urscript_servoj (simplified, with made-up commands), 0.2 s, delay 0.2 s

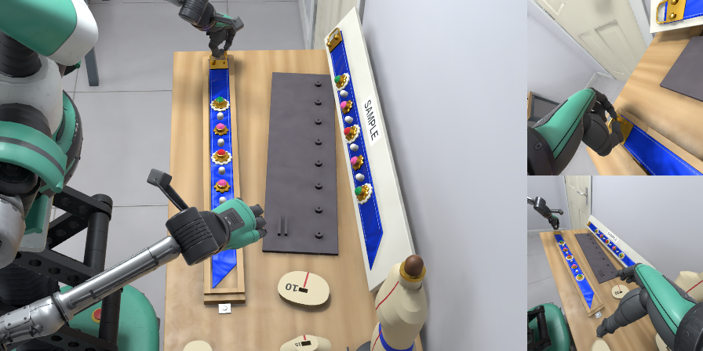R joints 75 97 -53 123 128 -61 -6, 391 -242 277, -21 37 -91, 80 60 6, 96, tips 15 -12 123, 21 106 124, 4 106 125, -13 107 122, -28 104 102. L joints 92 98 -104 114 42 -66 92, 414 537 53, 0 0 -100, -50 -87 0, 2, tips 18 -34 106, 18 -56 108, 6 -45 65, -10 -43 57, -21 -42 52. Torso joints 205. Base. Camera 394 -1116 1305, 6 70 -71, 100 -6 2
right: servoj([1.3007, 1.6896, -0.9246, 2.1550, 2.2343, -1.0658, -0.1109])
right: rq_move(0)
right: set_thumb([0.015, -0.012, 0.123])
right: set_index([0.021, 0.106, 0.124])
right: set_middle([0.004, 0.106, 0.125])
right: set_ring([-0.013, 0.107, 0.122])
right: set_little([-0.028, 0.104, 0.102])
left: servoj([1.6128, 1.7116, -1.8135, 1.9851, 0.7345, -1.1603, 1.6128])
left: rq_move(251)
left: set_thumb([0.018, -0.034, 0.106])
left: set_index([0.018, -0.056, 0.108])
left: set_middle([0.006, -0.045, 0.065])
left: set_ring([-0.010, -0.043, 0.057])
left: set_little([-0.021, -0.042, 0.052])
set_torso([0.205])
set_base([0.000, 0.000, 0.0000])

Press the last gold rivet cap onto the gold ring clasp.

right: servoj([1.3006, 1.6888, -0.9243, 2.1547, 2.2339, -1.0664, -0.1101])
left: servoj([1.5845, 1.6905, -1.8365, 1.9601, 0.7074, -1.1229, 1.6499])
left: rq_move(253)
left: set_thumb([0.018, -0.037, 0.105])
left: set_index([0.019, -0.052, 0.106])
set_base([0.000, 0.000, -0.0005])
